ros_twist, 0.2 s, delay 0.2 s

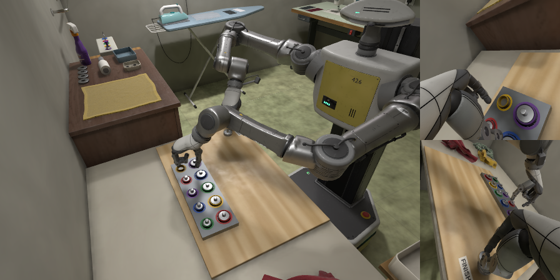R 466 -255 76, 0 0 -100, 84 54 0, 0, tips 17 38 134, 18 61 135, 7 47 74, -11 43 66. L 752 -146 78, 0 0 -100, -78 62 0, 33, tips 13 -17 134, 17 -85 135, 7 -47 79, -11 -45 69. Base. Camera 1003 483 713, -38 -68 -62, -84 53 -7

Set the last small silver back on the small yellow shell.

right_twist: {linear: {x: 0.174, y: 0.041, z: -0.001}, angular: {x: -0.01, y: 0.00, z: -0.22}}
right_gripper: {position: 0.000}
right_thumb: {thumb_x: 0.000, thumb_y: 0.000, thumb_z: 0.000}
right_index: {index_x: 0.000, index_y: 0.000, index_z: 0.000}
right_middle: {middle_x: 0.000, middle_y: 0.000, middle_z: -0.007}
right_ring: {ring_x: 0.000, ring_y: 0.004, ring_z: -0.012}
left_twist: {linear: {x: -0.076, y: 0.208, z: 0.020}, angular: {x: 0.00, y: 0.01, z: 0.14}}
left_gripper: {position: 0.036}
left_thumb: {thumb_x: 0.000, thumb_y: 0.000, thumb_z: 0.000}
left_index: {index_x: 0.000, index_y: 0.000, index_z: 0.000}
left_middle: {middle_x: 0.000, middle_y: 0.000, middle_z: 0.000}
left_ring: {ring_x: 0.000, ring_y: 0.000, ring_z: 0.000}
cmd_vel: {linear: {x: 0.000, y: 0.000}, angular: {z: 0.00}}
